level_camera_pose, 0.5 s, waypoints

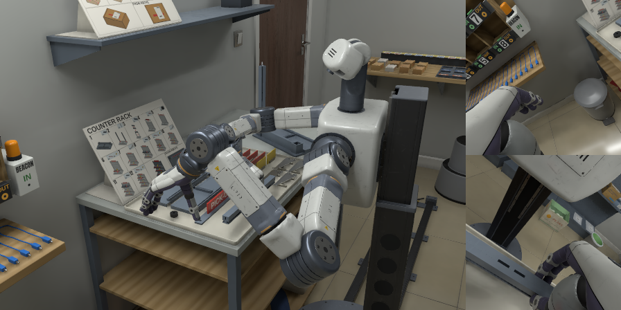R 51 720 1310, 0 100 0, 87 0 -50, 16, tips 15 30 124, 24 61 126, 7 61 125, -10 43 56, -21 40 52. L -149 545 917, 0 100 0, 92 0 -39, 96, tips 15 12 123, 21 -106 124, 4 -106 125, -13 -107 122, -28 -104 102. Base. Camera 791, -1 40 92, 100 2 0
R513680577500600500587500450016t500500500i500500500m500500500r500500500l500500500 L463636479500600500592500461096t500500500i500500500m500500500r500500500l500500500 B500500500

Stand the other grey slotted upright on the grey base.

R513679580502600499586498448001t504531488i498484494m499486493l502498502 B500499500
